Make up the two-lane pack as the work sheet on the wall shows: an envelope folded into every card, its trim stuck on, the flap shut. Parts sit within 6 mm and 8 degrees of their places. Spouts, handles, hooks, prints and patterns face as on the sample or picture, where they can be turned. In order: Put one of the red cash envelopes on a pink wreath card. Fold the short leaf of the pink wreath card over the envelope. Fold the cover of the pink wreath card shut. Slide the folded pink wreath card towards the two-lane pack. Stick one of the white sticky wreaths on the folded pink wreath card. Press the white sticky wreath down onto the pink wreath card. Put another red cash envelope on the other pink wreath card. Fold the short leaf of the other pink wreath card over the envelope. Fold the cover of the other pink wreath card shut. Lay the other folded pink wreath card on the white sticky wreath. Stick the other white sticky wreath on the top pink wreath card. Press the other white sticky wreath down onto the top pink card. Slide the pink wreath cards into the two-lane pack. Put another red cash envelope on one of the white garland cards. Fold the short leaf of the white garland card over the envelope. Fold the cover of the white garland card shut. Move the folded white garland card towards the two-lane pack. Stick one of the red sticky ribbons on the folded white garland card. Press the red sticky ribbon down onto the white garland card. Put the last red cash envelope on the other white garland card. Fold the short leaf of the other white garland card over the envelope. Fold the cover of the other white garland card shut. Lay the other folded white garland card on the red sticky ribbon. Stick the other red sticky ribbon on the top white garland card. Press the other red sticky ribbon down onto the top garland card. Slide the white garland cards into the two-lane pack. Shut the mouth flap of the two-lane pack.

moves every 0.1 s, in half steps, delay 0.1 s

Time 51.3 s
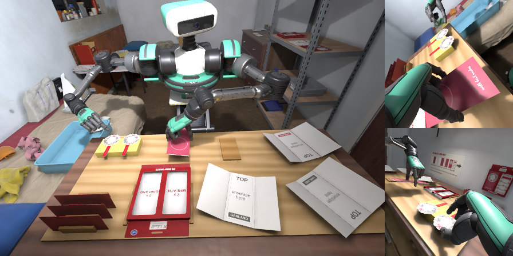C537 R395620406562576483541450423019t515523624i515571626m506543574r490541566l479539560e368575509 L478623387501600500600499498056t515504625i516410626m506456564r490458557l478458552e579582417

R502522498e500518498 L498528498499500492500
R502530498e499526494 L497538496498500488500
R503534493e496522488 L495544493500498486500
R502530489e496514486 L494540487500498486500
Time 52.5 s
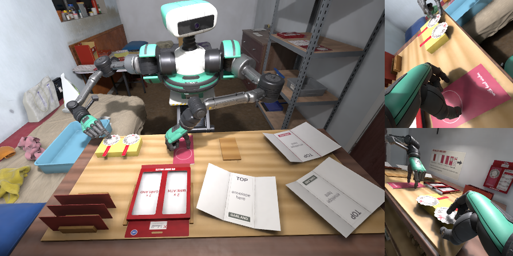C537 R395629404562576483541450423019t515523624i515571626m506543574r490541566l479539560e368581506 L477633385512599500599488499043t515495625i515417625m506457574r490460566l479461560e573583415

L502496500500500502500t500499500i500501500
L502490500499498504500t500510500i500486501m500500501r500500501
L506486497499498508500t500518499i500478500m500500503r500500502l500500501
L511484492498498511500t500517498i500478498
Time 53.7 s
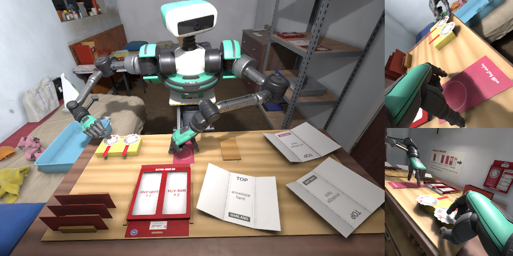C537 R395629404562576483541450423019t515523624i515571626m506543574r490541566l479539560e368581506 L482633379500600499600500501070t515513623i515397625m506457574r490460566l479461559e580587418

hold
hold
L500500500
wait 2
Lt500493502i500502501
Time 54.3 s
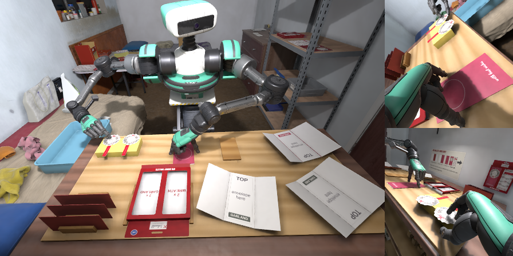C537 R395629404562576483541450423019t515523624i515571626m506543574r490541566l479539560e368581506 L482634379500600499600500501070t515513623i515397625m506457574r490460566l479461559e580587419

Lt500487502i500508501
Lt500484501i500512500
Lt500488500i500511500
Lt500498500i500501500
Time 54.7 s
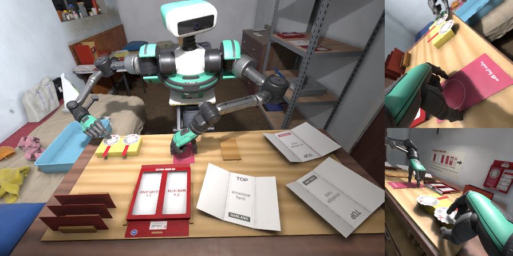C537 R395628404562576483541450423019t515523624i515571626m506543574r490541566l479539560e368581506 L482634379500600499600500501054t515501624i515407625m506457574r490460566l479461559e580587419

Lt500498501i500501501m500500499r500500499l500499499
Li500502501m500500497r500500497l500500498
Lt500494501i500506501l501500497
Lm500500497r500500497l501500497
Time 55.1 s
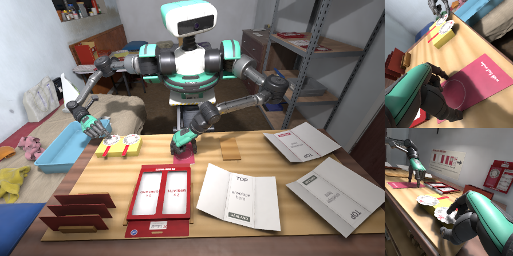C537 R395629404562576483541450423019t515523624i515571626m506543574r490541566l479539560e368581506 L482634379500600499600500501053t515500625i515408626m506457572r490460564l479461557e580587419

Lm500500497r500500497
Lm500500497l500499498
Lm500500497r500499498
Ll500499499
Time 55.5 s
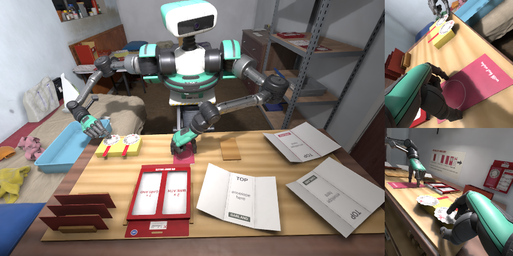C537 R395629404562576483541450423019t515523624i515571626m506543574r490541566l479539560e368581506 L482634379500600499600500501052t515500625i515409626m506457568r490460560l479460554e580587419

hold
Lm500499499r500499499l500499499
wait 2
L497504496
L493504493500502500500
L486504486500506502500
R500500498 L481504483502508502500
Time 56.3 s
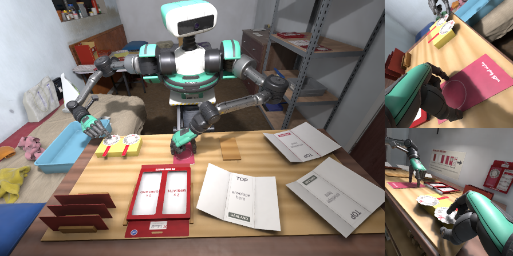C537 R396628404562576483541450424019t515523624i515571626m506543574r490541566l479539560e368581506 L481633379500600498600500500050t515499625i515411626m506456567r490458559l479459553e578587418

L483504481502506500500t500496500
L485504480500504500500
L491504481
L495504483e489498496
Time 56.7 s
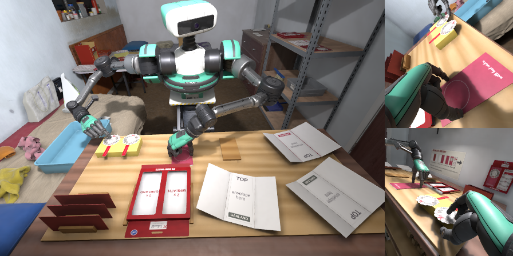C537 R395629404562576483541450423019t515523624i515571626m506543574r490541566l479539560e368581506 L478633375501600499600499497049t517498625i515412627m506456567r490458559l479459553e573588416

L499504484e493496497
L500504486
L498504488
hold
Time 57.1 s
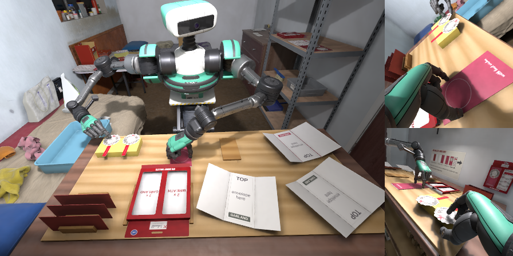C537 R395628404562576483541450424019t515523624i515571626m506543574r490541566l479539560e368581506 L478633372500600499600500497048t517497625i515412627m506456567r490458559l479459553e572587415

L499504496
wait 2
Lt499499500
L502500498t500501500i501500500
L502498498500500502500i500499500
L502496500501498504500t500502500i500498500
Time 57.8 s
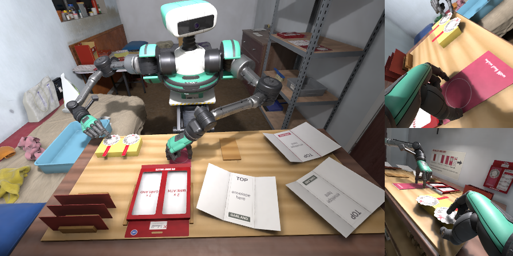C537 R395628404562576483541450423019t515523624i515571626m506543574r490541566l479539560e368581506 L478633371500600499600500496048t517497625i515411627m506456567r490458559l479459553e572587415

L502496502t500503500i500497500
L504496501499498504500t500504500i500497500
L502500502499500506500t500510499i500490499m500501503r500500502l500500502
Lt499511498i500488498m500501505r500500503
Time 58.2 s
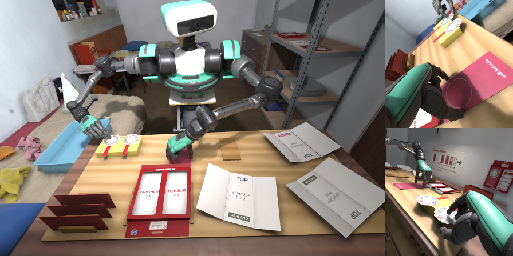C537 R395628404562576483541450423019t515523624i515571626m506543574r490541566l479539560e368581506 L478632371498600499600502498054t517501625i515408627m506456567r490458559l479459553e573588416

L498506500i500490498m500500506r500500503
L496508499t499505499i500495498m500500504l500500502
L490508502500498500500m500500503r500500502
L488504502i500497499l500500502
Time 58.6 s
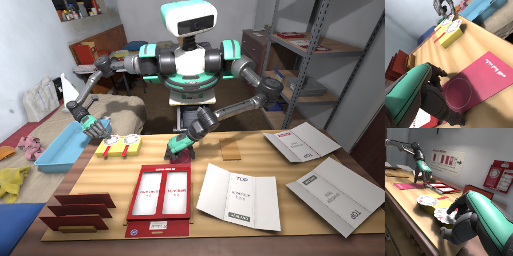C537 R395628404562576483541450423019t515523624i515571626m506543574r490541566l479539560e368581506 L478634371496600499600504497069t515512623i515398625m506456573r490459563l478459556e573588416

L488502502r500500502
L490500500
Lr500501501l500501501
Lt500497501r500501501
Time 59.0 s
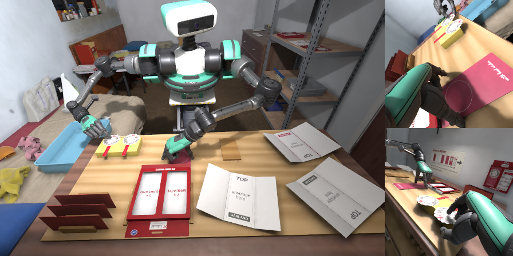C537 R395628404562576483541450423019t515523624i515571626m506543574r490541566l479539560e368581506 L475634371496600499600504498073t515514622i515395624m506457574r490459565l478459558e571588415

hold
Lt500497501l501501501
Lt500497501r500500501
Lt500497501
hold
Lt500494502i500505502
L502498500t500489502i500511502
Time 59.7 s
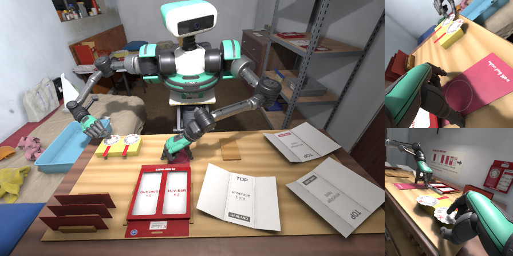C537 R395628404562576483541450423019t515523624i515571626m506543574r490541566l479539560e368581506 L475634371496600499600504498072t515512623i515395624m506457574r490460566l479461559e571588415

L505492503t500488501i500511501
L506486511500502500500t500489501i500512500
L506482525500502498500t500490500i500510500
L505478544499502496500t500495500i500505500
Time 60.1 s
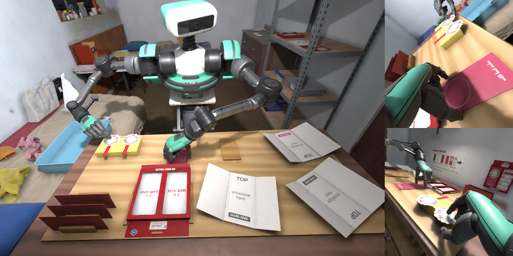C537 R395629404563576483541450423019t515523624i515571626m506543574r490541566l479539560e368581506 L476632373497600499600503498051t515500625i515410625m506457574r490460566l479461559e573587416

L504482560t500496500i500503500e526482508
L502488573501500496500t500496500
L503494581t500501500i500500499
L503498585t500492500i500509500m500500499r500500499l500500499
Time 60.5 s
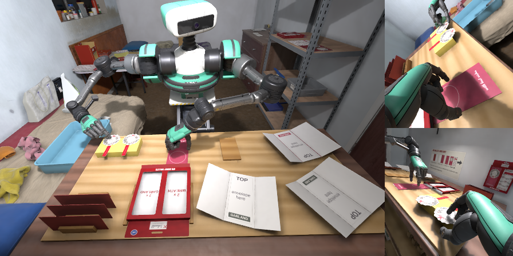C537 R395628404563576483541450424019t515523624i515571626m506543574r490541566l479539560e368580506 L477629385500600499600500497043t515494625i515414626m506457574r490460566l479461559e579585418

L503500583t500499500i500501500m500499500r499500500l500500501
L503502581t500495500i500505500m500500499l501500500e526496512
L503508570t500501500i500496500m500500501l500500501e520496511
L503512554e513500508
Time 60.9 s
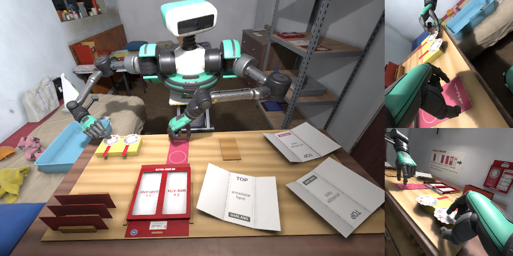C537 R395629404563576483541450423019t515523624i515571626m506543574r490541566l479539560e368580506 L478630402500600499600500497037t515490625i515419625m506456574r490460566l479461560e584584420

L501518534i500496500r501500500e507506505
L501520516
L499516504
L500510498
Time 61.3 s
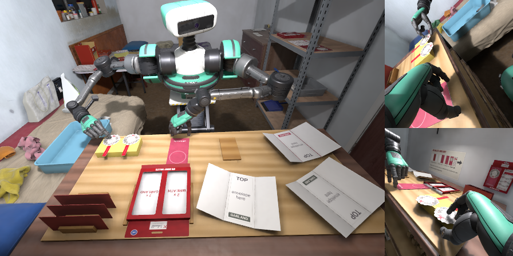C537 R395629404562576483541450423019t515523624i515571626m506543574r490541566l479539560e368581506 L478633407500600499600500497040t515491625i515415625m506456575r490460566l478461560e585586421

L500506498
hold
hold
hold
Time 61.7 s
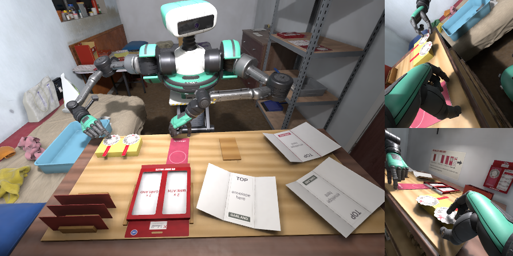C537 R395629404562576483541450423019t515523624i515571626m506543574r490541566l479539560e368580506 L478634407500600499600500497041t516491625i515415625m506456575r490460566l479461560e585586421

L500502498t499501499
L501502496
L501502492
L500502488
L500502488
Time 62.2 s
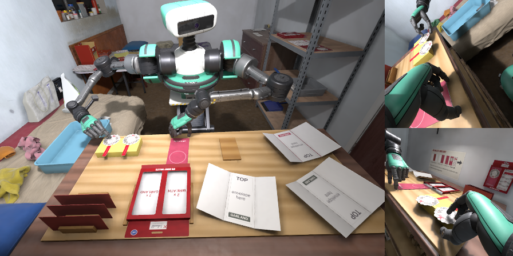C537 R395628404562576483541450424019t515523624i515571626m506543574r490541566l479539560e368580506 L478634406500600500600500497041t517492624i515415625m506456575r490460566l479461560e585586421

L500502488t497500500
L500502488
L500502488t496500500
L500502488
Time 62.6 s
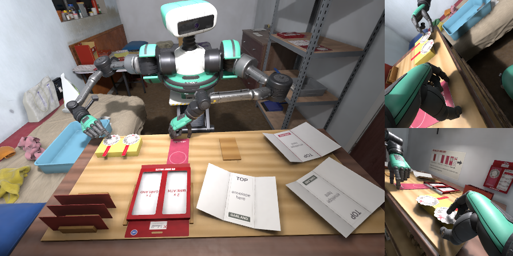C537 R395628404562576483541450423019t515523624i515571626m506543574r490541566l479539560e368580506 L478634404500600500600500497042t516493624i515415625m506456575r490460566l479461560e584586421

L502502488t496499501
hold
Lt495499500
L500502500t495499500i499500500
L500502500
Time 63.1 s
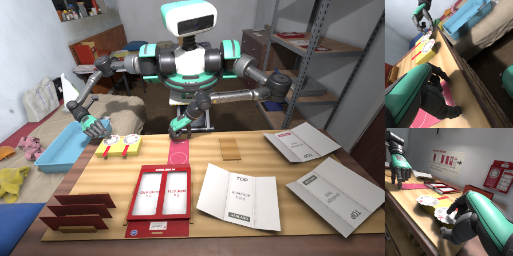C537 R395628404562576483541450424019t515523624i515571626m506543574r490541566l479539560e368580506 L478634403500600500600500497041t516492625i516415625m506456575r490460566l479461560e584586421

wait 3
Lt496498499
Lt496504499i500495500
L502500500t496511499i500489500
L502496500t496520498i500485500
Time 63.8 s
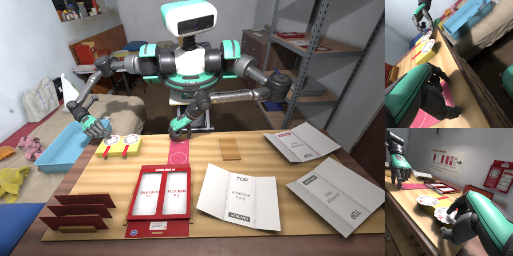C537 R395628404562576483541450423019t515523624i515571626m506543574r490541566l479539560e368581506 L478634404500600499600500497043t514493624i515412625m506456575r490460566l479461560e584586421

L502492500t497522496i500485498
L499488496t501513497
L500486486t504503500
L498488474
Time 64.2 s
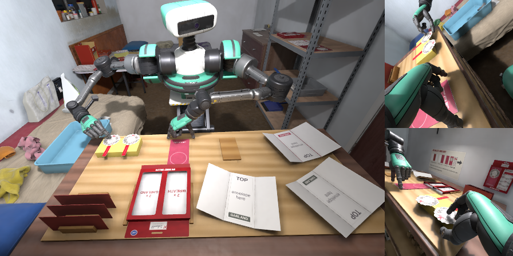C537 R395628404562576483541450423019t515523624i515571626m506543574r490541566l479539560e368580506 L478633403500600499600500497074t512515621i515395624m506456575r490460566l479461560e584585420

L498492462t502497502
L499496454498498500500t501498501
L500500447
L499500443
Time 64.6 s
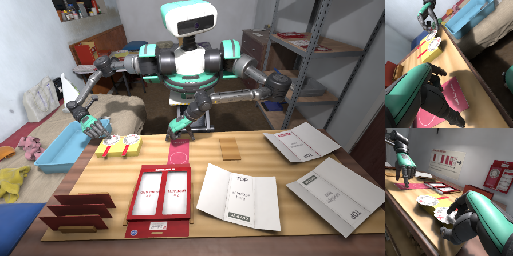C537 R395629404562576483541450423019t515523624i515571626m506543574r490541566l479539560e368580506 L478631395500600499600500498072t515512623i515394624m506456575r490460566l479461560e582586419

L498502439
L498502439
L499506445500500500500e478500489
L500508460e480498491
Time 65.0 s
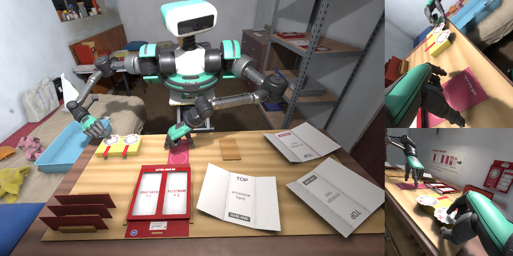C537 R395629404562576483541450423019t515523624i515571626m506543574r490541566l479539560e368581506 L477632383500600499600500498071t515512623i515394624m506456575r490460566l479461560e577587417

L498512476
L498512490
L501510496
L502506498
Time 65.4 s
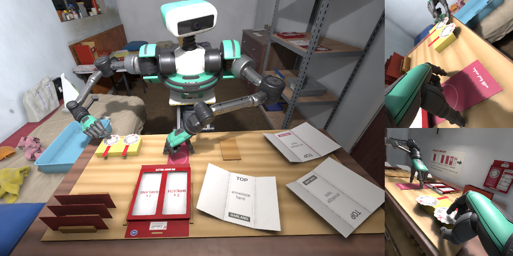C537 R395629404562576483541450423019t515523624i515571626m506543574r490541566l479539560e368580506 L477634378500600499600500498071t515512623i515394624m506456575r490460566l479461560e575587416

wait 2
L500500502
hold
Lt500499500i500505501
Lt500494502i500510502
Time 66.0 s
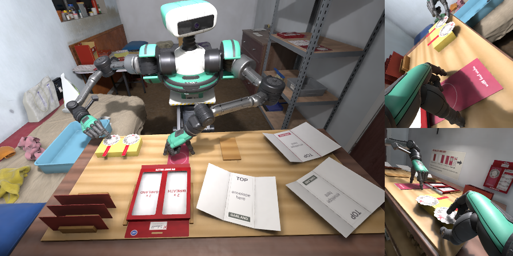C537 R395629404562576483541450423019t515523624i515571626m506543574r490541566l479539560e368580506 L477634378500600498600500498071t515512623i515395624m506456575r490460566l479461560e575587416

Lt500489501i500510501
Lt500491501
hold
Lt500497501i500502501
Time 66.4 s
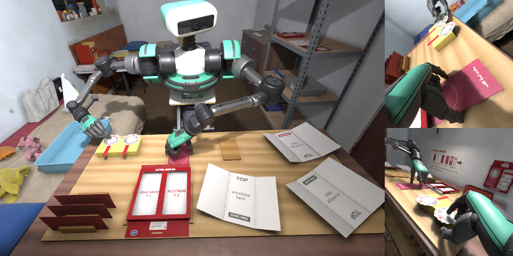C537 R395628404562576483541450423019t515523624i515571626m506543574r490541566l479539560e368580506 L477634378500600498600500498059t515505624i515406625m506456575r490460566l479461560e575587416

Lt500496500i500500501
Lt500495500
Lt500494500
Lt500494501i500500499
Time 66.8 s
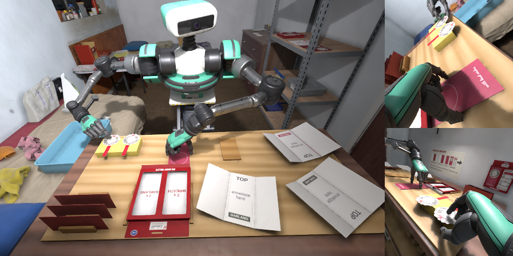C537 R396628404562576483541450423019t515523624i515571626m506543574r490541566l479539560e368580506 L477634378500600498600500498057t515503624i515405626m506456575r490460566l479461560e575587416

Li500499499
Lt500494501i500500499
L498502500
Lt500493501i500501500
Lt501493501
hold
Lt501493501
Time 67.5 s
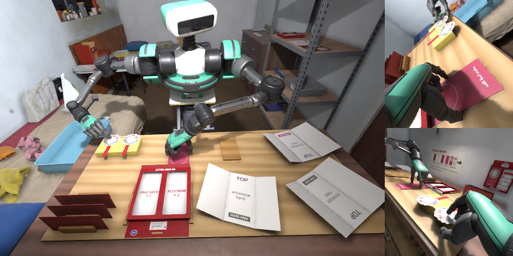C537 R396628404562576483541450423019t515523624i515571626m506543574r490541566l479539560e368580506 L477634378500600498600500498056t515502624i515405625m506456575r490460566l479461560e575587416

Lt501492501
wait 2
L499502504
L499502508i500501501
L498502514t501493501
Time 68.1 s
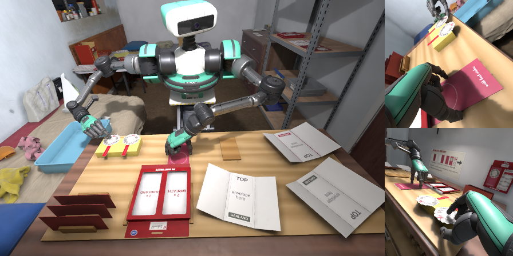C537 R395629404562576483541450423019t515523624i515571626m506543574r490541566l479539560e368580506 L477634379500600498600500498054t514500624i515405625m506456575r490460566l479461560e575587416

L500502522
L501504532
L502504540t503496500
L501504546t503498500
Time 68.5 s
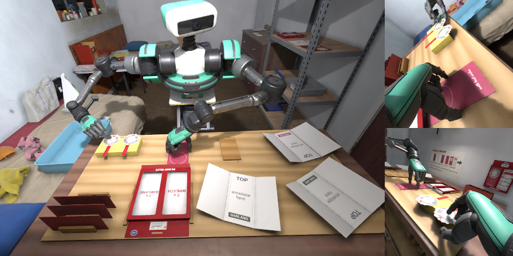C537 R395628404563576483541450423019t515523624i515571626m506543574r490541566l479539560e368580506 L477634384500600498600500498052t513498625i515405626m506456575r490460566l479461560e578587418

L500504551t502497501i500504501m500500498r500500498l500500498
L500504551t502498501m500500497r500500497
L502504550t502498500i501504500m500500497l501500497e517494507
L502504550t502497500i501504500m500500497r499500497
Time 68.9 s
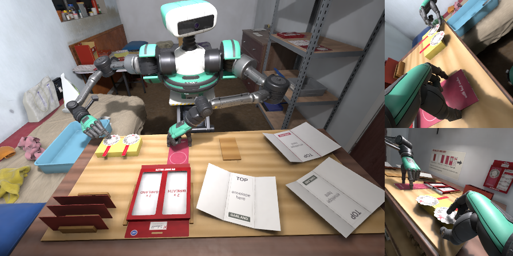C537 R395629404563576483541450423019t515523624i515571626m506543574r490541566l479539560e368580506 L477634394500600498600500498052t513498625i514406626m506456572r491460564l479461558e582587419

L502504550m500500497l500499498
L502504550t502497500r500499498
L502504550
L501504546t502498500m500500501
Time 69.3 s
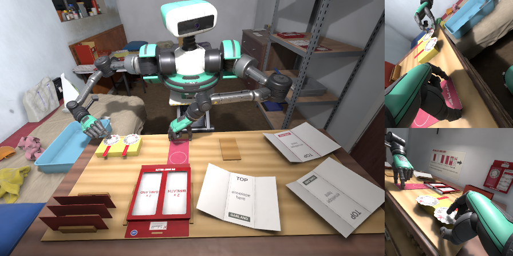C537 R395628404562576483541450423019t515523624i515571626m506543574r490541566l479539560e368581506 L478634403500600498600500498049t513497624i515409626m506456569r490459561l478460556e584586421

L500504540i501500500r500500501l501500501
L499504533t503504500i500497500m500500505r500500502l500500502
L500504524t504505500
L501504516t505505500r500500502l500500502
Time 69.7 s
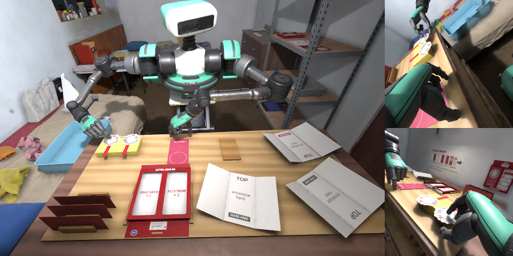C537 R395629404563576483541450423019t515523624i515571626m506543574r490541566l479539560e368581506 L478634409500600498600500498052t511499624i515407626m506457573r490459563l478460557e585586421

L502502512t506504500r500500502
Lt506503500
Lt505502500r500501502l500501501
hold
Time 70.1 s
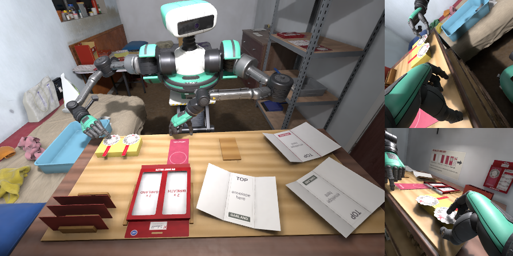C537 R395629404562576483541450423019t515523624i515571626m506543574r490541566l479539560e368581506 L478634411500600499600500498056t516503624i515406626m506456574r490460566l478461559e586587422

Lt503500501
hold
Ll501500500
L501498496t502499500
L500496486
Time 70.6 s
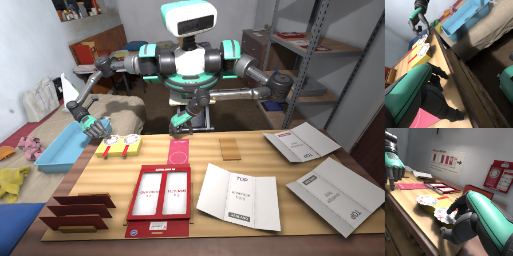C537 R395629404562576483541450423019t515523624i515571626m506543574r490541566l479539560e368581506 L478634410500600499600500498056t517502625i515406626m506456574r490460566l479461559e586587422

L499490472t501499500
L499490454t498499500e491490493
L498492436
L498496423t498500500
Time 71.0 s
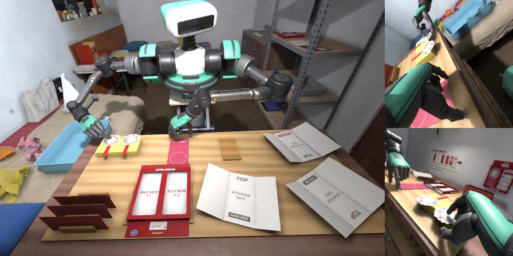C537 R395628404562576483541450423019t515523624i515571626m506543574r490541566l479539560e368580506 L478633402500600499600500498055t516501625i515406626m506456574r490460566l479461559e584585420

L498498415
L498500415500502498500
L497502419
L498504436
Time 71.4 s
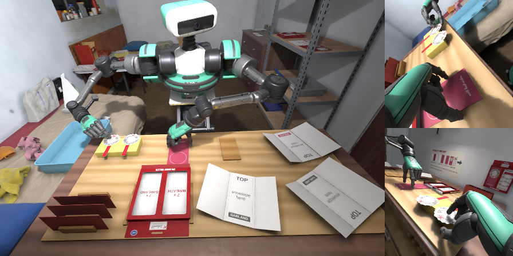C537 R395629404562576483541450423019t515523624i515571626m506543574r490541566l479539560e368580506 L477633385501600499600499497055t516501625i515406626m506456574r490460566l479461559e578586417

L499506456
L500508476
L500508490
hold
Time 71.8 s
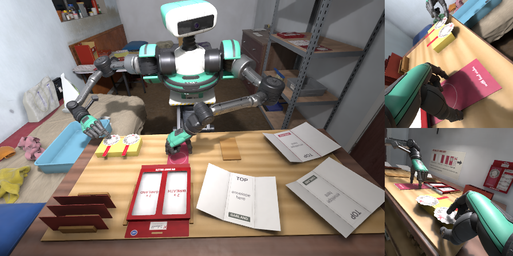C537 R395628404562576483541450423019t515523624i515571626m506543574r490541566l479539560e368580506 L477634379500600499600499497055t516501625i515405626m506456574r490460566l479461559e575588416

hold
Li500501500
hold
Lt499499499
Li500502500
hold
Lt499499500
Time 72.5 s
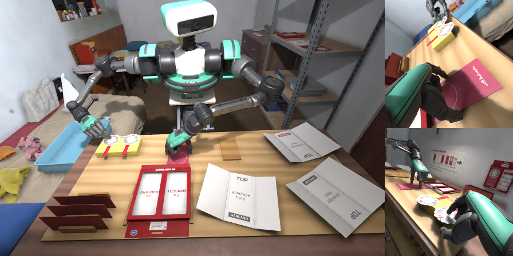C537 R395629404562576483541450423019t515523624i515571626m506543574r490541566l479539560e368580506 L477634379501600499600499497055t515501624i515405625m506456574r490460566l479461559e575588416

Li500502500
hold
hold
Lt499498500
hold
hold
Lt500498501i501503501
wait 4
L501502506i500503500
L500502510e506494501
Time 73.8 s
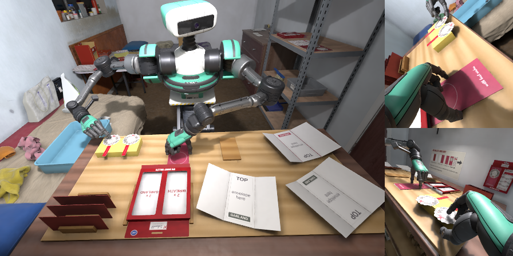C537 R395629404562576483541450423019t515523624i515571626m506543574r490541566l479539560e368580506 L477634379501600499600499497054t515501625i515406625m506456574r490460566l479461559e575588416

L501502518
L502502526
L501502532i500502501
L501502534
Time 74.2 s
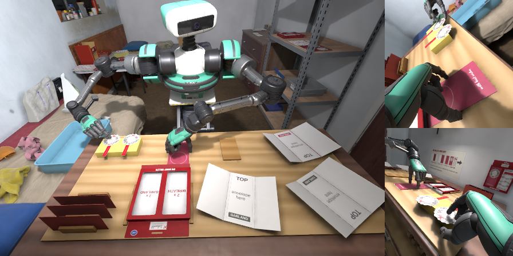C537 R395629404563576483541450423019t515523624i515571626m506543574r490541566l479539560e368581506 L477634383501600498600499497054t514501625i515406625m506456574r490460566l479461559e577587417

L501502534t502499500
L501502532
L502502524
L501502516
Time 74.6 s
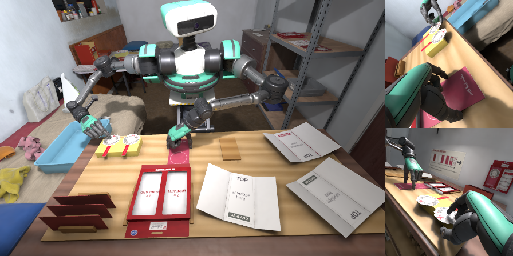C537 R395629404563576483541450423019t515523624i515571626m506543574r490541566l479539560e368581506 L477634389501600498600499497055t515501624i515406626m506456574r490460566l479461559e580587418

L502502510t502498500
L501502504
hold
hold
Lt500496500i500502500
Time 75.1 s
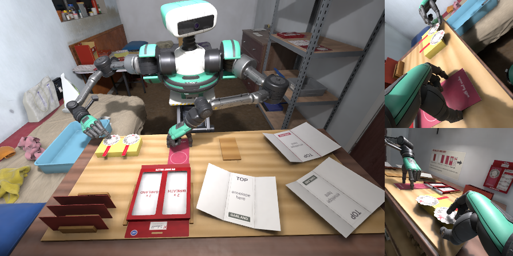C537 R395629404562576483541450423019t515523624i515571626m506543574r490541566l479539560e368581506 L477634390501600499600499497055t515501624i515405626m506456574r490460566l479461559e580587418

L502502502t500492501i500505501m500500499r500500498l500500499
L505502505m500500497r500500497l500500497
L509502509t500492501i501507501
L514502514t501494501m500500497r500500497l500500497
L519504517t501495500m500500497r500500497
